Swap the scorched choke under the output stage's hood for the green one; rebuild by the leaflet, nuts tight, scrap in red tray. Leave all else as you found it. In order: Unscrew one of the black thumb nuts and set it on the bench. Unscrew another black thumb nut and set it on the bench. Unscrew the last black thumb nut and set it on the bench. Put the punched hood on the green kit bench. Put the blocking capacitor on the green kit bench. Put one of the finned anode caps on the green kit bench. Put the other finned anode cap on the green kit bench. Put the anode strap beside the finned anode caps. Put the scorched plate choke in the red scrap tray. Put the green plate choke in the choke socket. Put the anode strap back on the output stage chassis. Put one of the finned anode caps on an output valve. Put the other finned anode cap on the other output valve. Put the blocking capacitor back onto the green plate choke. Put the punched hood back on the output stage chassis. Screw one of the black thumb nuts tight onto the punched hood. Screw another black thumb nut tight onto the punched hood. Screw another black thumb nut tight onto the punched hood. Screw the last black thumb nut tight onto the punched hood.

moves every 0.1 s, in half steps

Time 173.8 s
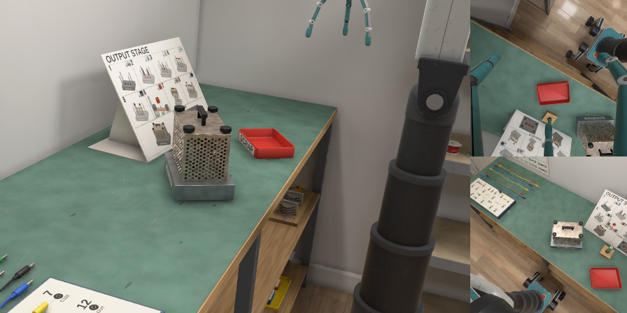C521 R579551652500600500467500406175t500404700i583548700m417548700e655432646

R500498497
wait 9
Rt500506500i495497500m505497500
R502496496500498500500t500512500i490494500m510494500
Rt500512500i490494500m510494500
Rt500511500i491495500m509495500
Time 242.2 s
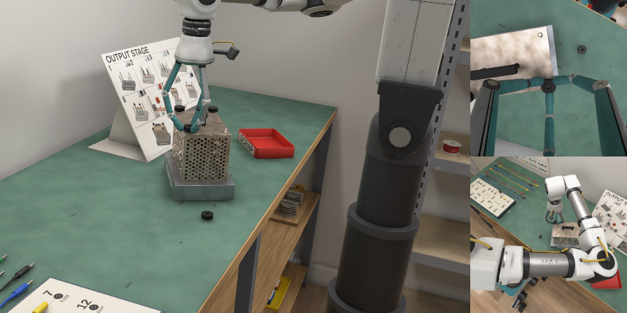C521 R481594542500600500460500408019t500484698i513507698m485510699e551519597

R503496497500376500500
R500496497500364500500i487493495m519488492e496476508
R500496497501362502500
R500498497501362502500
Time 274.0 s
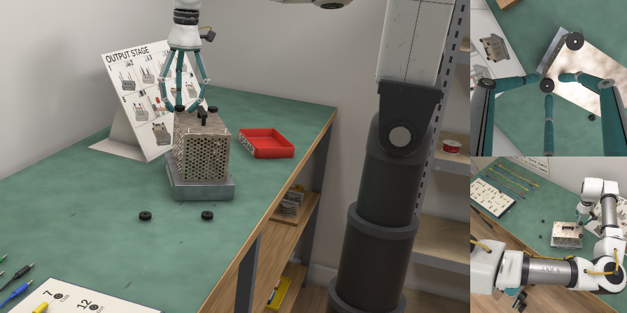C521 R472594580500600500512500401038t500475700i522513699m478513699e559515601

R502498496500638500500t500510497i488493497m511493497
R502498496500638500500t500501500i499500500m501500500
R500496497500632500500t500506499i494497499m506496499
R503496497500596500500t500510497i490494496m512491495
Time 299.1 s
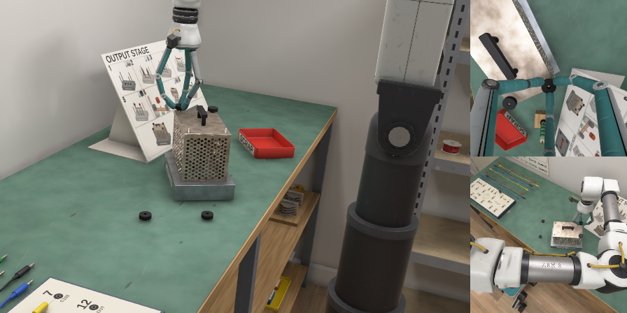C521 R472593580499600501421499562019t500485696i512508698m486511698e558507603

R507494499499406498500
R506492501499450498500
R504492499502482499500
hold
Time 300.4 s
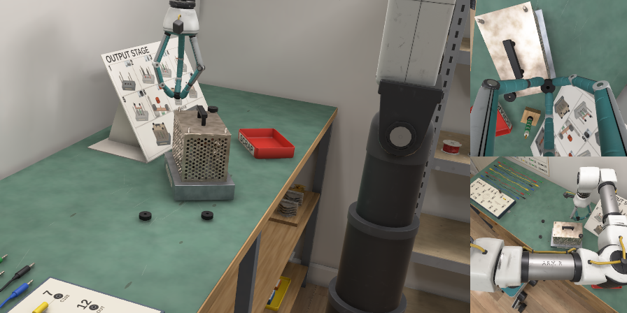C521 R469583571500600500417500555019t500485697i512507697m485510698e553505602

R457494370500596500500
R457496367500596500500
R459498369500598500500
R456498369500598500500
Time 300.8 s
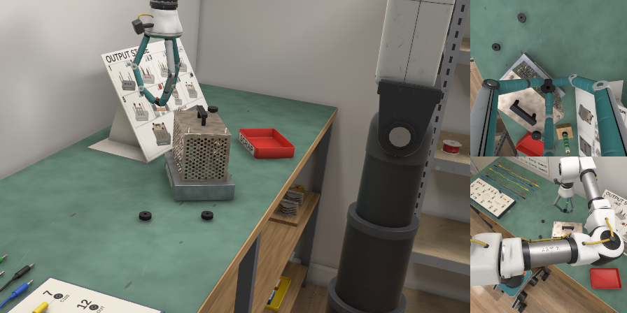C521 R462583550500600500459500591019t500485697i512507697m485510698e538509594

R457498370501598502500
R456498369501598502500
R459498369500598503500
R457502370500598503500
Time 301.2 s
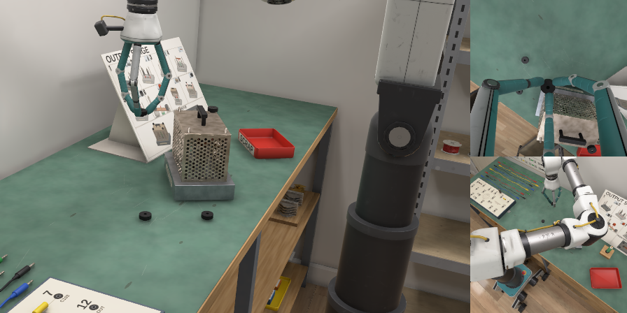C521 R454583528500600500514500599019t500485697i512507697m485510698e523514582

R460524381500598503500
R465550392500596500500
R477584424500584500500
R488610453500568500500m524488490
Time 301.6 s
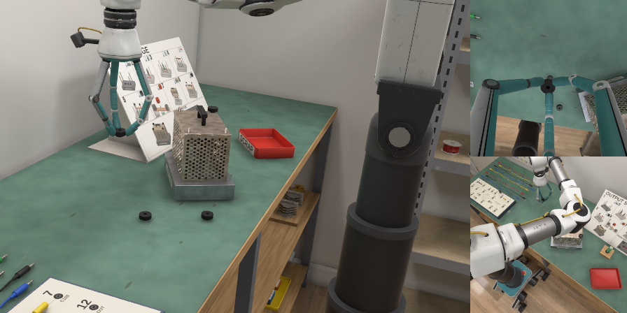C521 R447590510501600500564499577019t500485697i512507697m485510698e513521569

R496626480500552503500
R502632493500544503500
R503632497500540503500
R502630499501538502500
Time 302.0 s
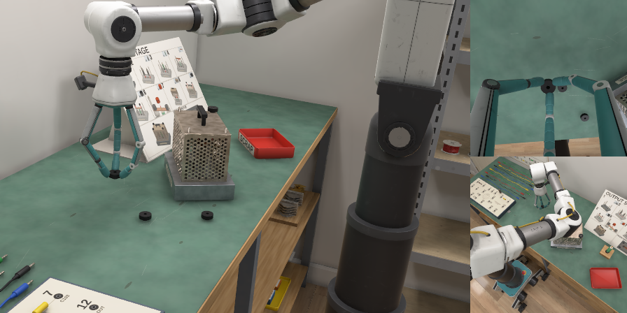C521 R446612508500600500583500555019t500485697i512507697m486511698e515531563

R502616499501534502500
R502596496501528502500
R502570499
R502548499500508503500
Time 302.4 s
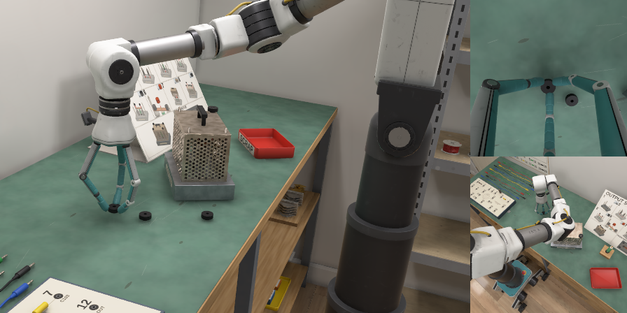C521 R446630508500600500592499540019t500485697i512507697m486511698e517538558

R502528499
hold
hold
hold
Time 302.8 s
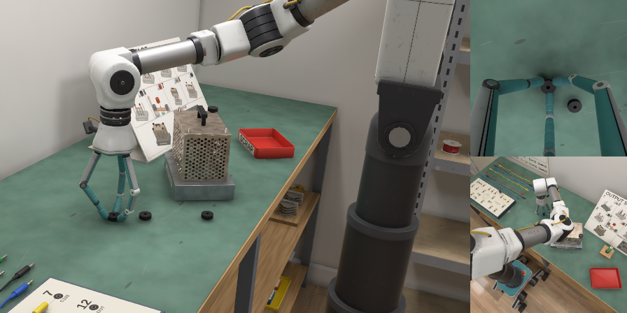C521 R446634508499600500592500539018t500485697i512507697m486511698e518540557

Rt500505499i490497497m512493496
R500498497502498499500t500501500i500500501m500500501
R502498496502496499500t500499500i501501500m499500500
Rt500499500i501501500m499501500
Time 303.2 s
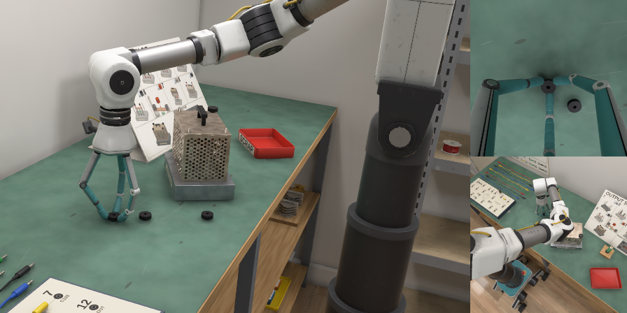C521 R446634508500600500592500540022t500484697i514508698m484512699e517539557

R502500499500496500500t500498499i501501499m499501499
R502494499t500497500i502501500m498501500
R502474499500502500500t500496500i502502500m497502500
R500448497500512500500i504502500m498501500
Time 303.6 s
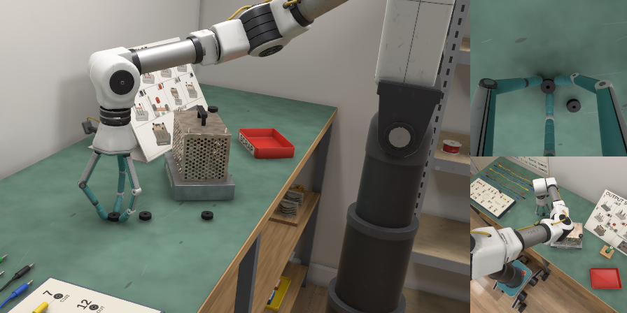C521 R446633508500600500591500541027t500481697i515509697m482513698e517539557

R500416497500530500500t500496501i505503501m497500500
R500394497500550500500t500496502i505503502m497500501
R500376497500564500500t500496502
R500366497500572500500i502501501m498500501
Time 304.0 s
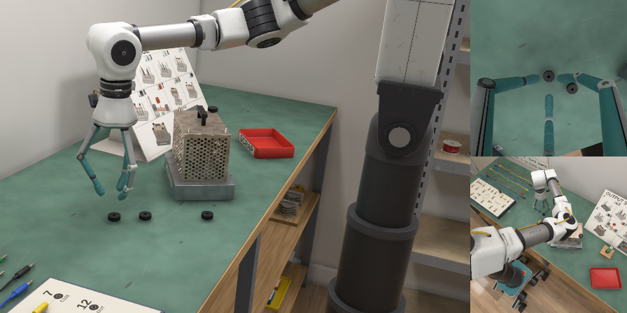C521 R446617508499600500598500518037t500475699i521512699m479513699e517535562

R503364497500574500500
R504364502502576499500i499499500m500499500
R514370517502584499500i500499500
R524382537500594497500i501500500
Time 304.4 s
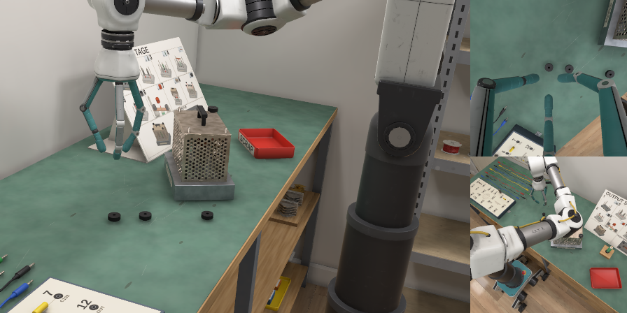C521 R447595509499600500596501474037t500475699i521512699m478513699e515528565

R544414567499600498500i501500500e537476562
R558446594500600500500e561480579
R569474611500598500500e580488587
R571488617500594500500
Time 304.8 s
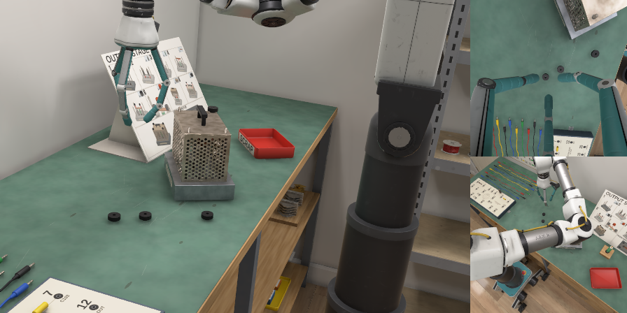C521 R455583523499600500566501425038t500475699i522512699m478513699e524525577

R574496617500592497500
R574496617500592497500
R574498618500592497500
R574498618500592500500
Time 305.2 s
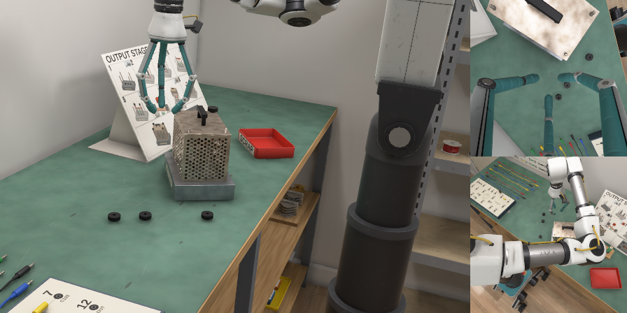C521 R468583543500600500518500402038t500475699i522512699m478513699e542525590

R571498617500590500500
R571498617502590499500
R573496616502590499500
R574498618502590499500
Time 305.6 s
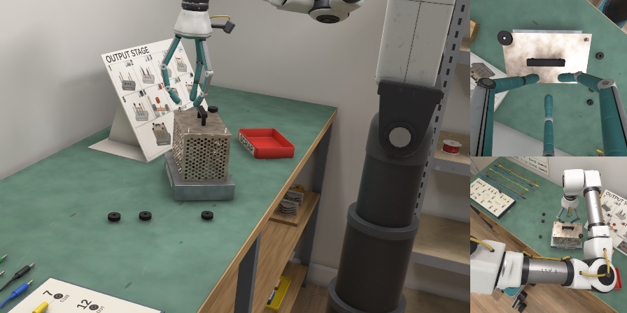C521 R480583563500600500465500406038t500475699i522512699m478513699e561522598

R572498614500588500500
R567500605500582500500
R550510581500562500500
R533520550502542499500
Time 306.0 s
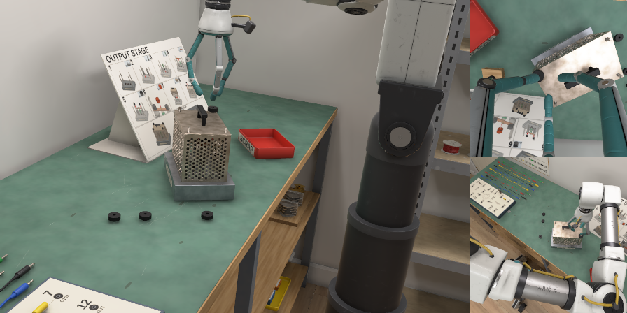C521 R491583582500600500426500433038t500475699i522512699m478513699e577516603

R516520523
hold
R502502499500502500500
hold
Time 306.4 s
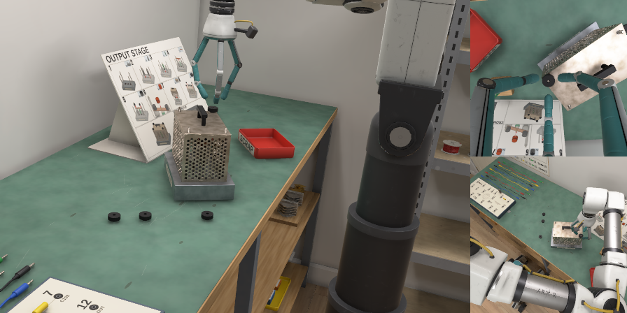C521 R493586585500600500420500440038t500475699i522512699m478513699e580515604

hold
R500512500
R501528502
R501538502
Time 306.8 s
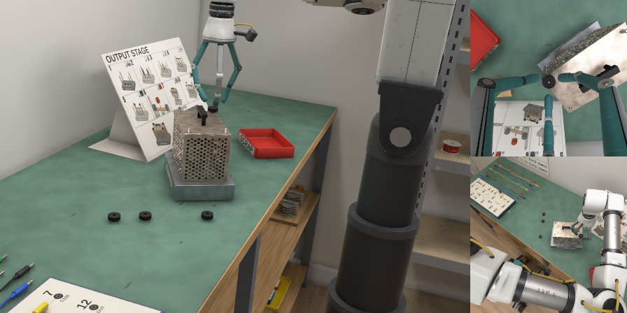C521 R493589585500600500420500440038t500475699i522512699m478513699e580516604

R500534500
R502524499
R502514496500502500500t500502500i498499500m502499500
Rt500508500i493496500m507496500
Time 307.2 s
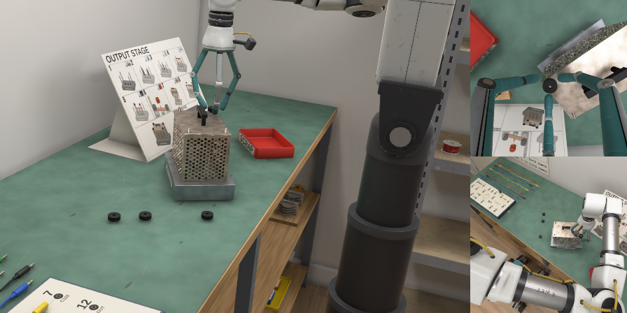C521 R493594585500600500420500440036t500476699i521512699m479512699e580518603

R500500497501500502500t500512500i490495500m510494500
R500498497t500506499i492496498m508496498
Rt500512495i483491493m517490493
Rt500518492i472485487m527484487
